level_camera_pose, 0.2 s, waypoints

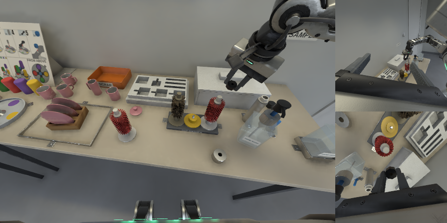R 213 241 324, 0 96 29, -71 -21 68, 29. L -285 -63 177, 84 7 53, 48 37 -80, 110. Base. Head -1 50. Camera 434, 0 76 64, 100 0 0
R553560331500596529429479568029 L429484294584507553548537420110 B500500500 E500500

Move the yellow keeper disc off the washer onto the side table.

R557562332501595531429479567015 L429484295584507554548537420070
